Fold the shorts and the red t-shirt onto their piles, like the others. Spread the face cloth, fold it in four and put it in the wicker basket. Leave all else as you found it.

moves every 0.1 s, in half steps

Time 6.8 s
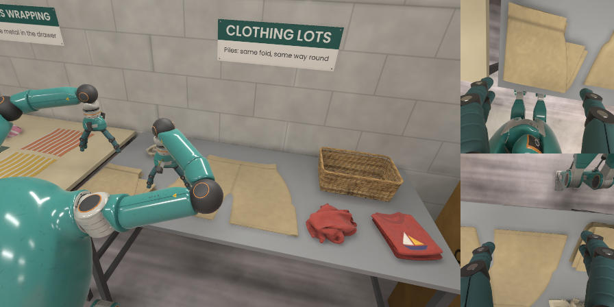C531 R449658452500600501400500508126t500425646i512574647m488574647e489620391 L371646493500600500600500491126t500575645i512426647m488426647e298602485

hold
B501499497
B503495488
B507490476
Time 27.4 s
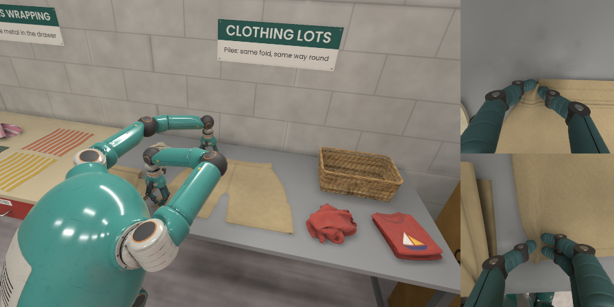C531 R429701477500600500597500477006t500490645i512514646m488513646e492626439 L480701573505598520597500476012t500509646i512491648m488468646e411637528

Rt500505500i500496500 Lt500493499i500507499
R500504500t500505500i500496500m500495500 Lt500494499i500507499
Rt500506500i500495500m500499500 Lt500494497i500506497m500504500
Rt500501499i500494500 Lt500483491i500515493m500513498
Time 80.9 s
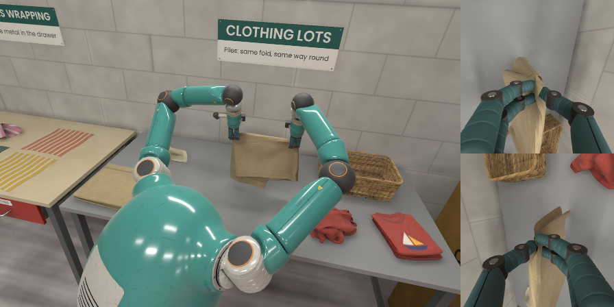C531 R571629491511588545483547413000t500491645i512505645m488509646e576604395 L512629503511588546517453587001t500510644i512490644m488493646e443600510

B497503503
B494507507
B491511511
B487514515
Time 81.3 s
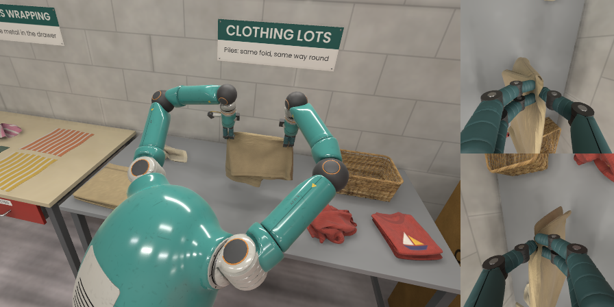C531 R563629494510588546485547413000t500491645i512505645m488509646e572604398 L504629505509588546515453587001t500510644i512490644m488493646e436600511

B484517518
B481521521
B479524524
B476526527
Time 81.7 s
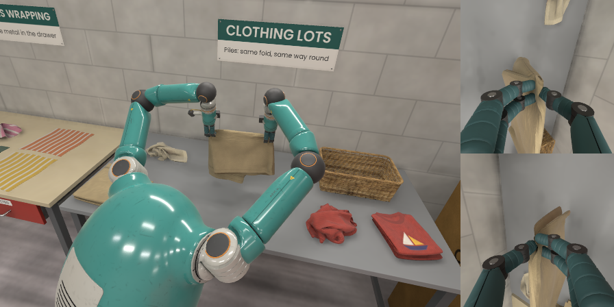C531 R543629502507588546491547412000t500491645i512505645m488509646e559604406 L483629509506588547509453588001t500510644i512490644m488493646e416600510

B474528530
B471531532
B470533534
B468534536
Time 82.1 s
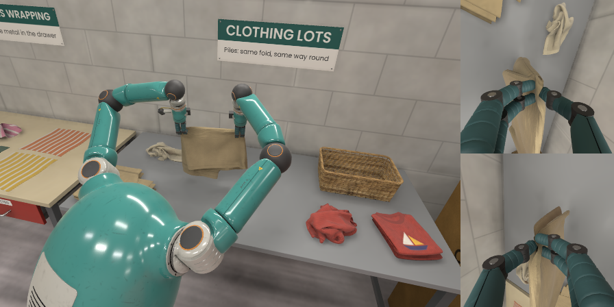C531 R511629511502588547500547412000t500491645i512505645m488509646e538604417 L451629512502588547500453588001t500510644i512490644m488493646e386600506

B467535537
B466536538
B466537539
B465537539
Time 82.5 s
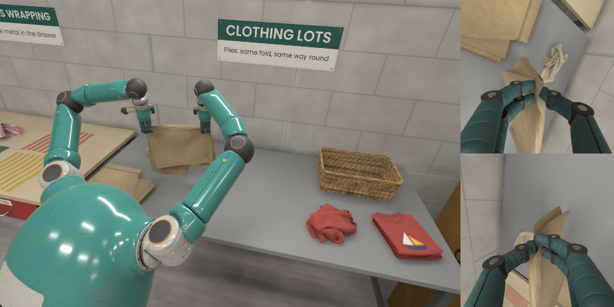C531 R473629518497588547511547412000t500491645i512505645m488509646e511604427 L414629511496588547490453588001t500510644i512490644m488493646e350600498

B465537538
R501498498 B466536538
B467535537
B468534536
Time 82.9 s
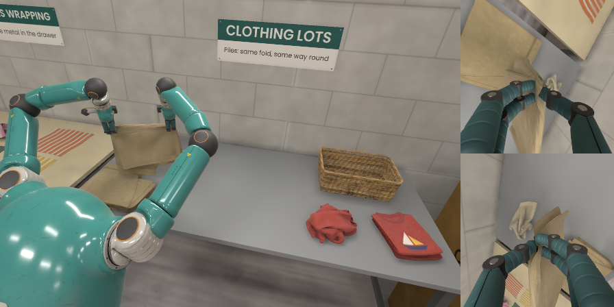C531 R436629519491588546521547414000t500492644i512505645m488509646e483604434 L377629506491588546480453586001t500510644i512490644m488493646e315600486

B469533535
B471531533
B473529531
B475527528
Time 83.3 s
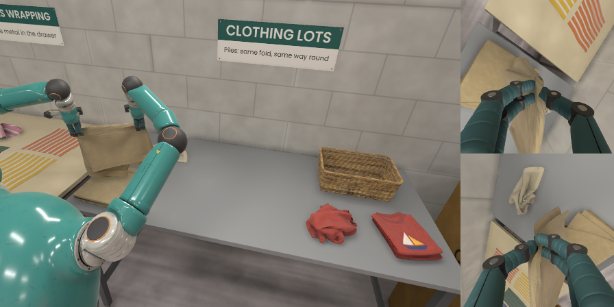C531 R404629518487588545529547416000t500492644i512505645m488509646e459604438 L347629498486588545471453583001t500510644i512490644m488493646e286600472

B478525525
B481522522
B483518519
B486515516
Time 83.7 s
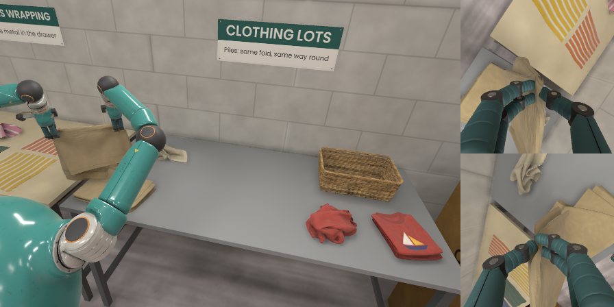C531 R383629515484588544535547419000t500492644i512505645m488509646e442604438 L327629492483588544466453581001t500510644i512490644m488493646e267600460

B489512512
B493508509
B496505505
hold
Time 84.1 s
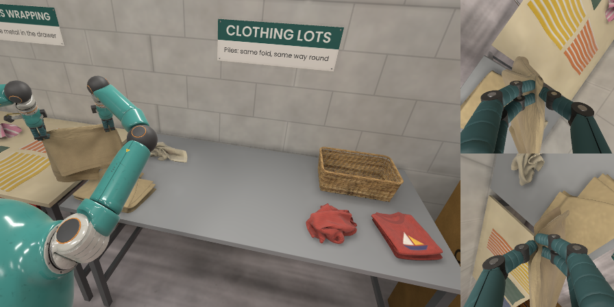C531 R375629513483588544536547419000t500492644i512505645m488509646e435604439 L320629489482588544464453581001t500510644i512490644m488493646e260600455

hold
hold
hold
hold
hold
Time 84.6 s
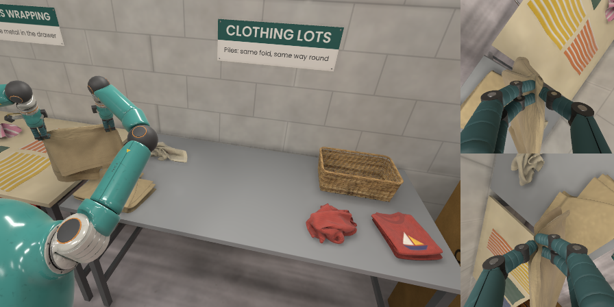C531 R376629513483588544536547419000t500492644i512505645m488509646e435604438 L321629489482588544464453581001t500510644i512490644m488493646e260600455

L500500500
hold
R500500500
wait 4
R508498502500504500500 L505498509500504500500
R515496505502508501500 L511496520502508501500
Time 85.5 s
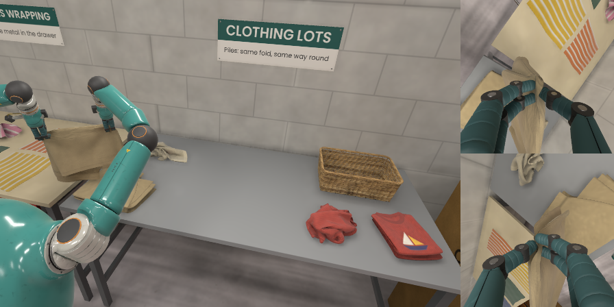C531 R376629513483588544535547419000t500492644i512505645m488509646e435604438 L321629490483588544465453581001t500510644i512490644m488493646e260600456

R524494509502510501500 L517496530502510501500
R531494510502514501500 L522494539502514501500
R533494510504516502500 L523494541504516502500
R533494510504516502500 L523494541504516502500
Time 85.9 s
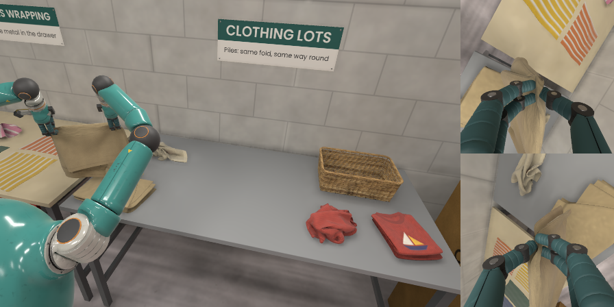C531 R382628516487587547527549417000t500492644i512505645m488509646e438604437 L326628498486588546474452583001t500510644i512490644m488493646e264600458

R533496510502516501500 L525494542504514502500
R531496510502514501500 L525496542502516501500
R531496510504514502500 L525498542502516501500
R531496510503516503500 L525498542504516500500
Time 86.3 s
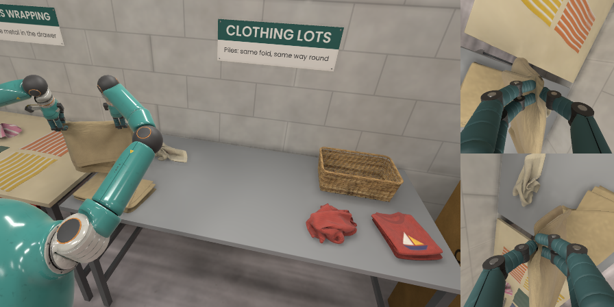C531 R390627518492586550517550415000t500492644i512505645m488509646e440603436 L331628508491587549484451585001t500510644i512490644m488493646e268602461

R530498511501516503500 L526498540504516500500
R528500511502516501500 L526498540504516502500
R528500511503516499500 L526498540502514501500e521498507
R528498511503514499500 L526498540503514499500
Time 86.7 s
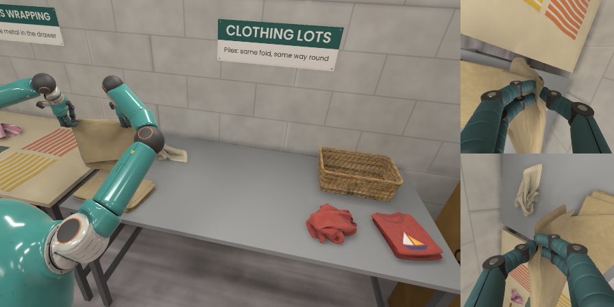C531 R396627521497586551506552415000t500492644i512505645m488509646e441603436 L337627517497586551494449586001t500510644i512490644m488493646e273602463

R529498509502514501500 L526498540504516500500
R526500510502516501500 L526502540502516501500
R528500511503516499500 L527500541503514499500
R526500510503514499500 L528500539503514499500
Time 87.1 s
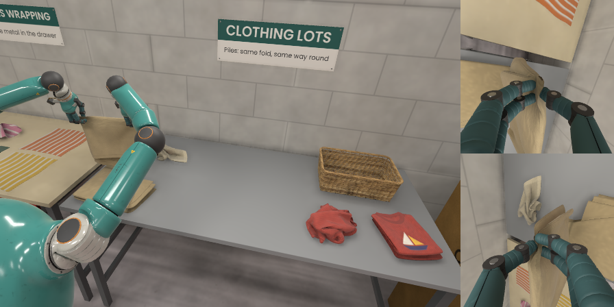C531 R402627523503585553496553415000t500492644i512505645m488509646e442603435 L343627526503585552504448585001t500510644i512490644m488493646e278604466

R526500510502514501500 L528500539503514499500
R524502509502516501500 L528500539503514499500
R524502509503516499500 L528502539503516499500
R524502511501514498500 L526502538502516501500
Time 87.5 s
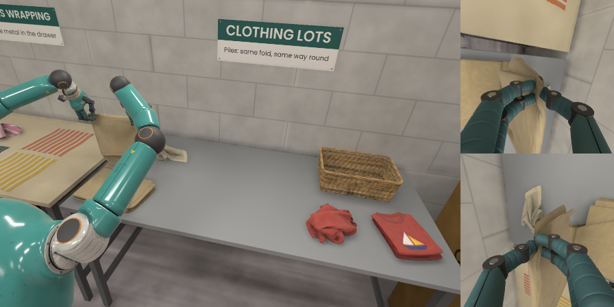C531 R408628525509584553486554417000t500492644i512505645m488509646e442603435 L350628535509585552513447584001t500510644i512490644m488493646e285605468

R520502509500512500500 L524502535502512501500
R516502507502510501500 L520502529503510499500
R514502504503508499500 L515500520503508499500
R508500502501506498500 L511500514502506501500
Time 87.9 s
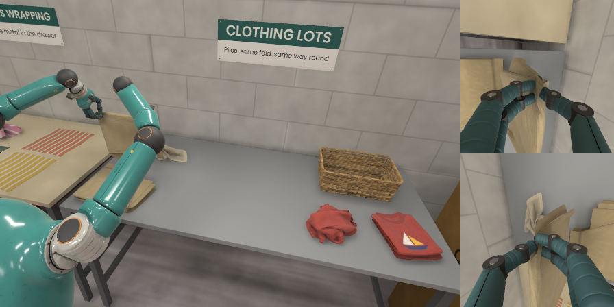C531 R412628527513584553480555419000t500492644i512505645m488509646e441604436 L354628541513584552520446582001t500510644i512490644m488493646e291607469

R504500502500504500500 L506500507
hold
hold
hold
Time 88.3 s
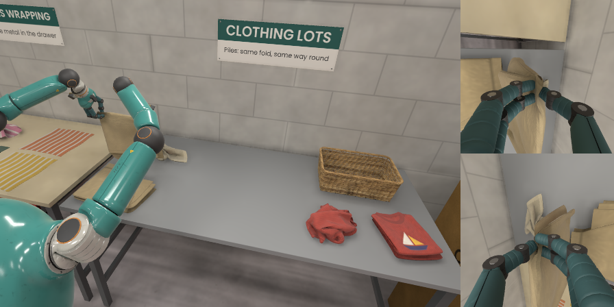C531 R413628527514584553479555419000t500492644i512505645m488509646e441604436 L355629542514584552521446581001t500510644i512490644m488493646e292607470

R501498498 L500498500
hold
hold
hold
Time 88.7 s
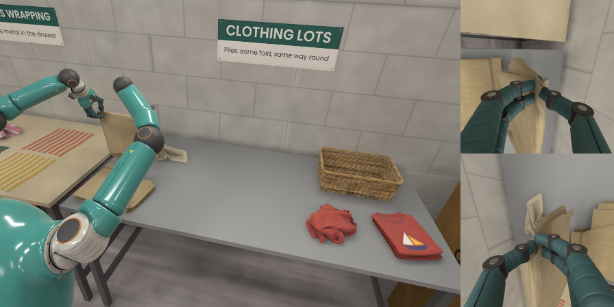C531 R413628527514584553479555419000t500492644i512505645m488509646e441604436 L355628542514584552521446581001t500510644i512490644m488493646e292607470

hold
hold
hold
hold
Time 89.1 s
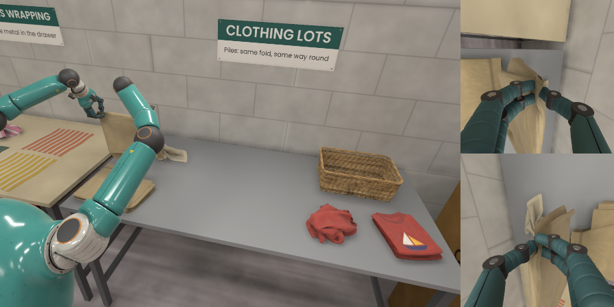C531 R413628527514584553479555419000t500492644i512505645m488509646e441604436 L355628542514584552521446581001t500510644i512490644m488493646e292607470

hold
hold
hold
hold
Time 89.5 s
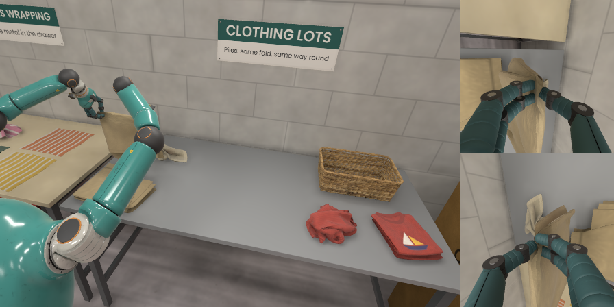C531 R413628527514584553479555419000t500492644i512505645m488509646e441604436 L355628542514584552521446581001t500510644i512490644m488493646e292607470

hold
hold
hold
hold
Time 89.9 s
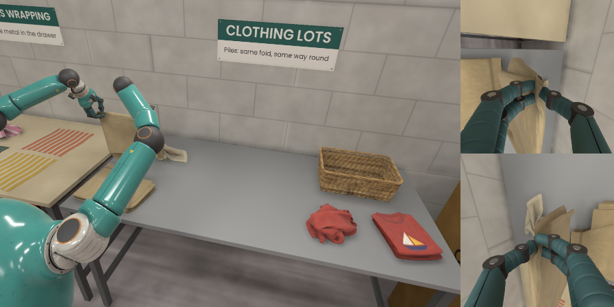C531 R413628527514584553479555419000t500492644i512505645m488509646e441604436 L355628542514584552521446581001t500510644i512490644m488493646e292607470

hold
hold
R499500497 L499500497
R498504490 L496504489
R496508480 L494508480
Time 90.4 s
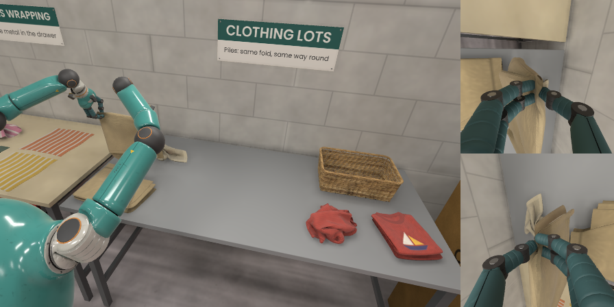C531 R412629526514584553479555419000t500492644i512505645m488509646e442604436 L355629541514584552521446581001t500510644i512490644m488493646e291607470

R492514470 L492514470
R488520464 L490522465
R489526466 L489528466
R493530473 L491530472
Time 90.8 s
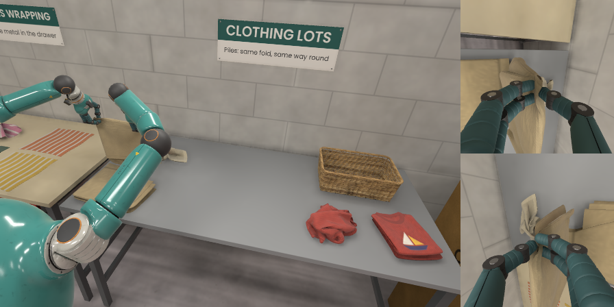C531 R410633520514584553479555419000t500492644i512505645m488509646e447604433 L353633535514584553521446581001t500510644i512490644m488493646e283609469

R495534478 L495532478501500498500
R497538483502500501500 L497538483
R496542485 L495544487
R498546486e515510496 L497546488e481512498
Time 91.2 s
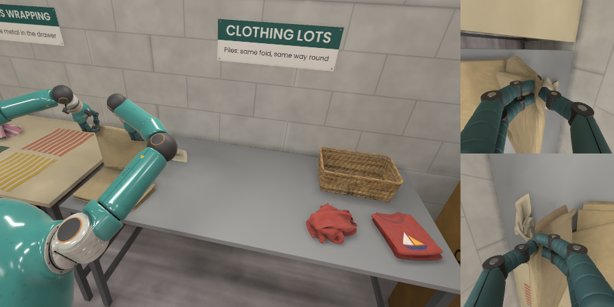C531 R409642515514583554479556420000t500492644i512505645m488509646e452607432 L352642531514583553521445581001t500510644i512490644m488493646e278612469

R497546488 L497546488502500501500
R497544488 L498544486
R496542485502500501500 L496542485
R495540482 L494540484501502498500
